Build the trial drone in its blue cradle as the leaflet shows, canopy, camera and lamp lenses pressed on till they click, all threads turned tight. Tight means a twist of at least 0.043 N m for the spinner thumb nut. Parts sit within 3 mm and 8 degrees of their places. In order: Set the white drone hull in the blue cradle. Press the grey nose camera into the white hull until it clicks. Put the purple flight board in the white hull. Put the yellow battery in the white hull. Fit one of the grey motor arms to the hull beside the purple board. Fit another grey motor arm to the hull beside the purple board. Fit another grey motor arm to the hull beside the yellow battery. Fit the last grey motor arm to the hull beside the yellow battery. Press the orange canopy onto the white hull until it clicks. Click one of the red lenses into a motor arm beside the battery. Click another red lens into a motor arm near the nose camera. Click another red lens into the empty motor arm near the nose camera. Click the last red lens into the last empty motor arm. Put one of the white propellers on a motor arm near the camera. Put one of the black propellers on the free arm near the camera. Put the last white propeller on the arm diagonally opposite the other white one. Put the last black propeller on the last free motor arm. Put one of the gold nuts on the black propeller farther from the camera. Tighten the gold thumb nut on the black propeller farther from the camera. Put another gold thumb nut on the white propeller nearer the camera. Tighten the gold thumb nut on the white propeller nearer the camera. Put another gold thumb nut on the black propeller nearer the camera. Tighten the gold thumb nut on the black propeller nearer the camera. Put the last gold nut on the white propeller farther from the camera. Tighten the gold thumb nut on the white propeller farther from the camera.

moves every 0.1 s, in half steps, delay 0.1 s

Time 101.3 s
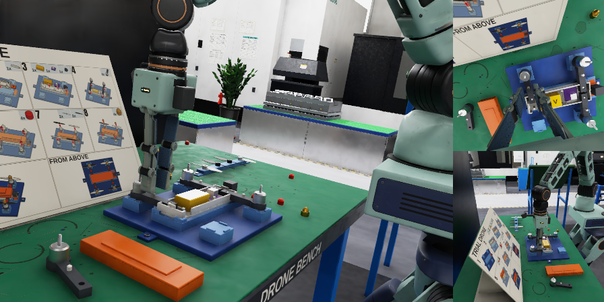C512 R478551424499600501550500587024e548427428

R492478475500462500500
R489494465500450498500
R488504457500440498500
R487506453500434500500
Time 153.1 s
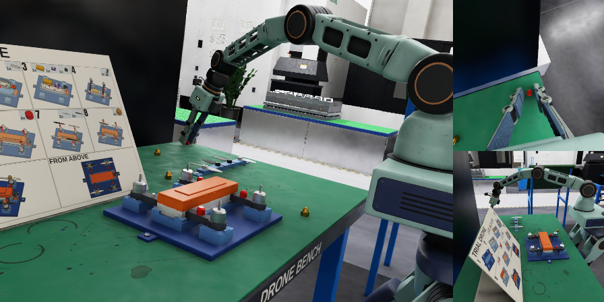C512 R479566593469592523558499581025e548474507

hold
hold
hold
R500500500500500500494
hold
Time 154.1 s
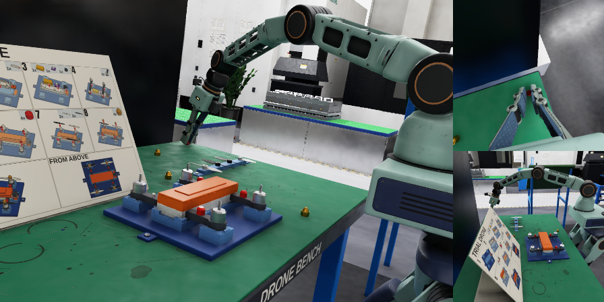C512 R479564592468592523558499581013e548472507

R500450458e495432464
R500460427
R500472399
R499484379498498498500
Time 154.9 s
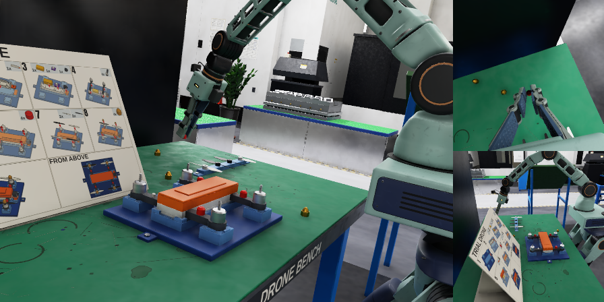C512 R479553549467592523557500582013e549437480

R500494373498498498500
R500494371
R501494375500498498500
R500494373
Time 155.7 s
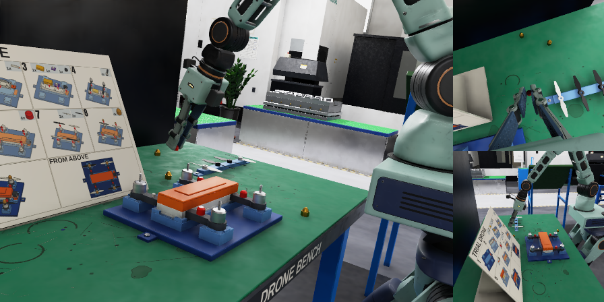C512 R479550492467592522555500583013e553422445

R500494371
R500494371
R500492371500498500500
R500492373
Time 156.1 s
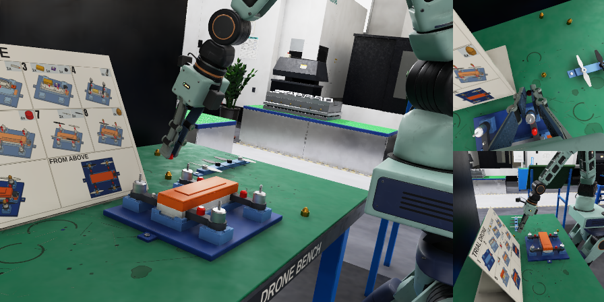C512 R479549463467592522555500584013e558421425

R500494371e528508411
R499496375e528512415
R498498385500498500500e526514430
R500502401e522514442
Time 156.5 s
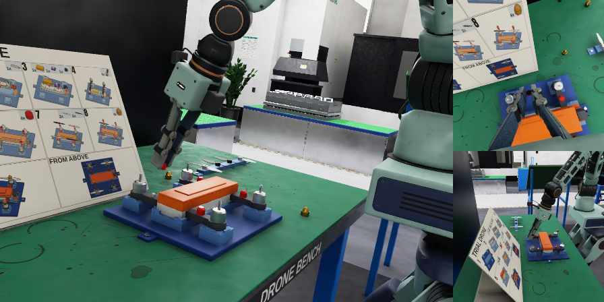C512 R479548436467592522554500584013e564423407

R502510425e512514458
R499518450498498500500e500514472
R501522476
R501520494
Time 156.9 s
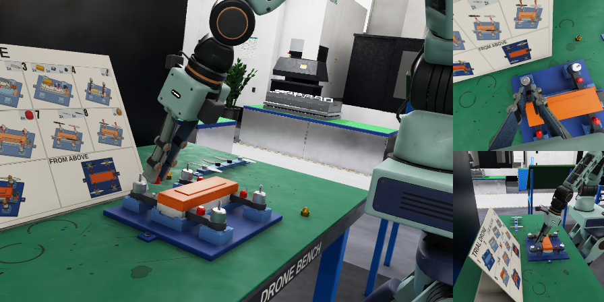C512 R479551424466592521554500584013e565426399

R500512500
hold
R500500500
hold
hold
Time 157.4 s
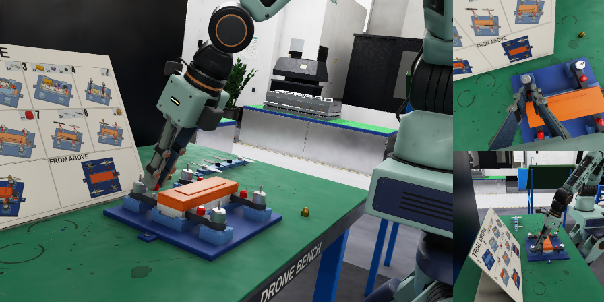C512 R479552424466592521553501585013e564427399

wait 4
R500502500
R500506502
R498510502
R498512500
R500512498
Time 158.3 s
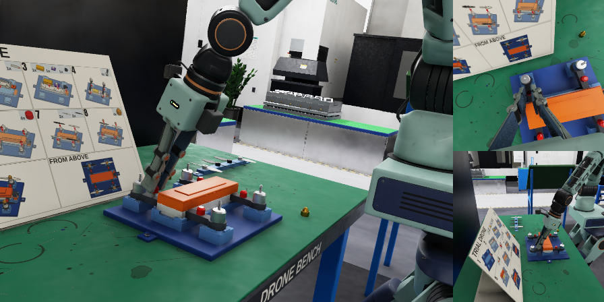C512 R479554425466592521553500585013e563428399

R500510500
R500510502
R500512502
R502516500
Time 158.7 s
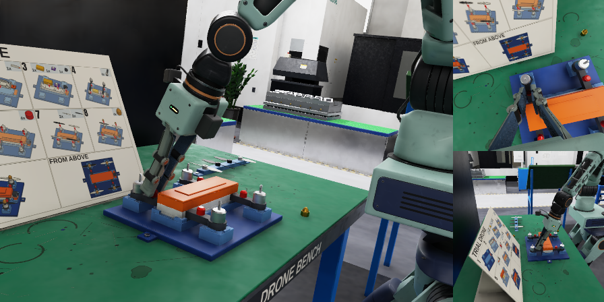C512 R479555425466592520553501585013e562428399

R502520500
R500520500
R498502500500500500500
R500502500500500498500
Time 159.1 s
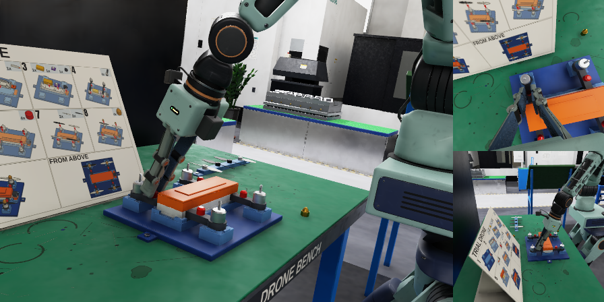C512 R479556425465592521553501585013e562428398

hold
hold
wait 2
R500502500500500500510
R500502500502500498508
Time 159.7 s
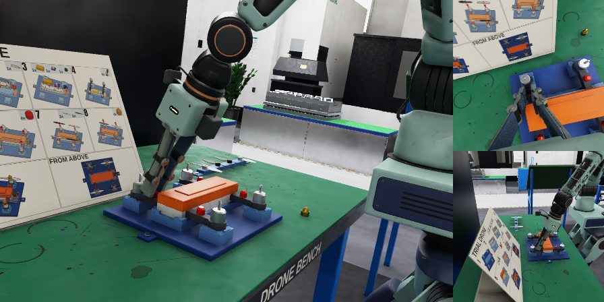C512 R479556425466592521553501585013e562428399

hold
R500498500500500500500
R500494502
R500474502
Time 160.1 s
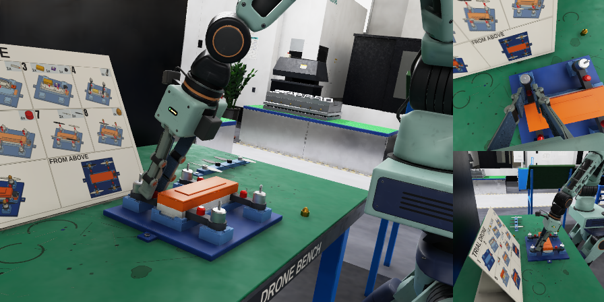C512 R479556425467592521553500585021e562428398

R501450504
R504436516498500498500
R507436533497500496505
R512456559497500492500
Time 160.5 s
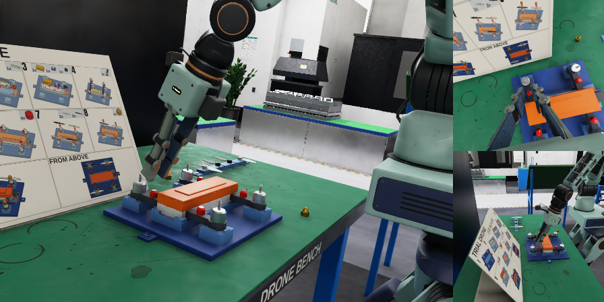C512 R479545427467592520553501585021e568422404

R517480580495500491500
R520504602492500489500
R525516618492502485500
R525522624492502485500
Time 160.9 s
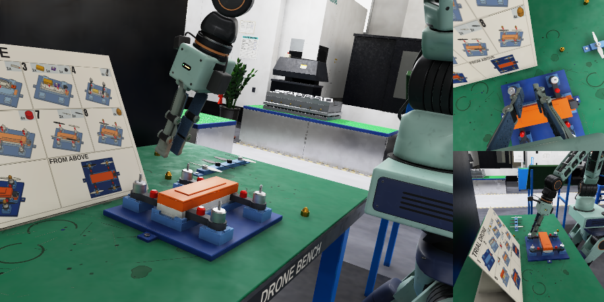C512 R484542447475595516553500585026e565418420

R525522622492500485500
R528522625492500485500e454514563
R527522623492500485500e454520561
R527522621492500487500e453526565
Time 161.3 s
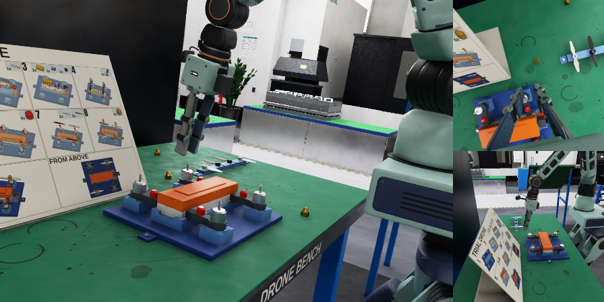C512 R490547474486599509554500584026e555421435

R527522621492500487500
R526522613492500487500
R523524606494500489500
R517526580495500491500
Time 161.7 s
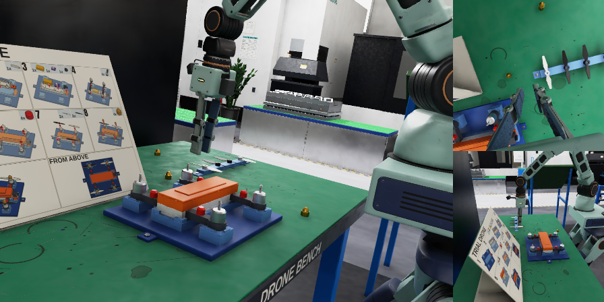C512 R496551500496600502553500585026e545429450

R512528557497500494500
R506526529500500498500
R503522510
R500510502
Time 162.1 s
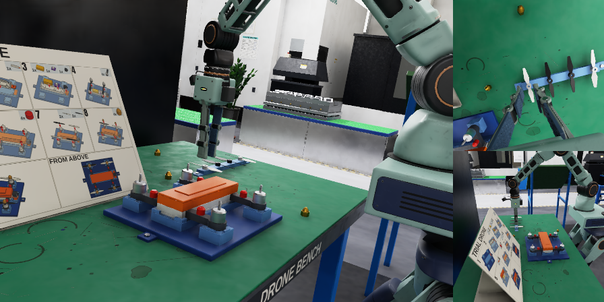C512 R498557510500600500553500585026e541434457

hold
hold
hold
hold
hold
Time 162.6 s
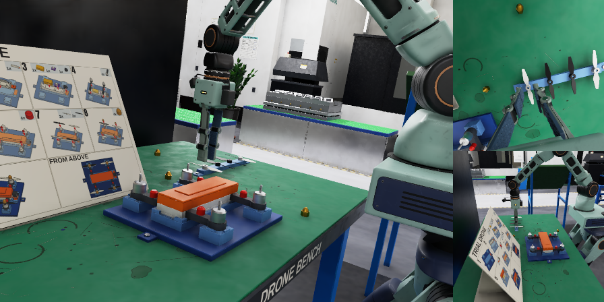C512 R498558511500600500553500585026e541434457

hold
R500516500500502500500
R498532498
R498530500
R498518500
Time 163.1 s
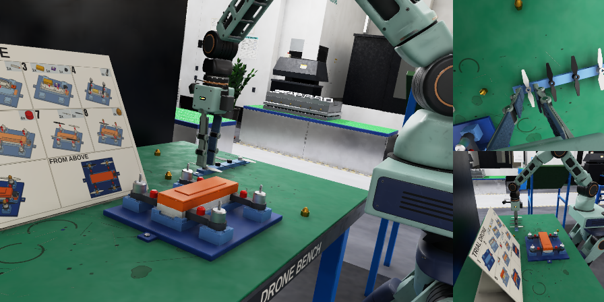C512 R498563511500600500554499584026e539436458

hold
hold
R500500500500500500490
R500500500500500500482
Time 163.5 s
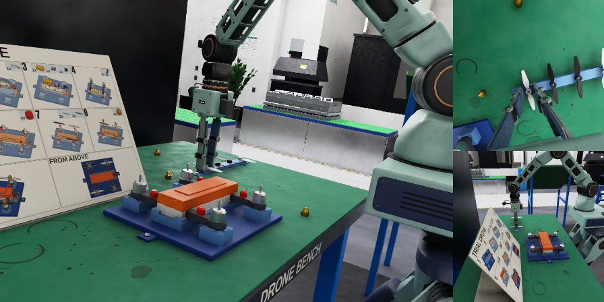C512 R498564511500600500554499584026e538437458

hold
hold
hold
hold
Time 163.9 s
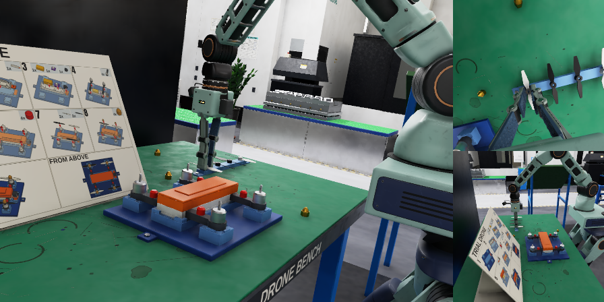C512 R498564511500600500554499584013e538437458

R500500500500500500495
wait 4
R500484498
R499468496500496500500
R500464486500486500500
R496468472500474500500e515480478
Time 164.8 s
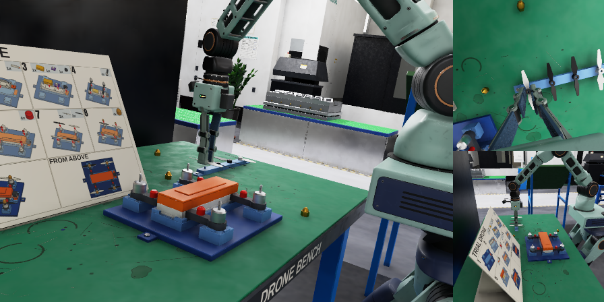C512 R498558509500600501550500587013e541433456

R493474452500460498500
R491476437500446498500
R490476429500436500500
R490476427500434500500
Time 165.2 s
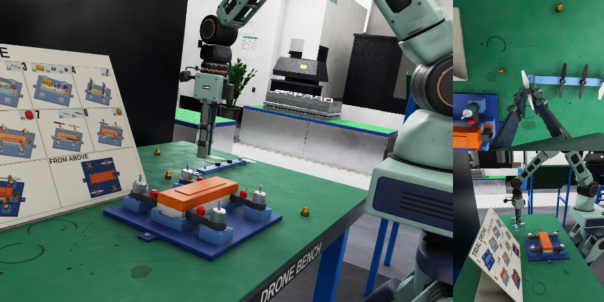C512 R496553496500600501513499599013e546428450

R487476423500432500500
R487476423500432500500
R489476423500430498500
R489476425500432498500
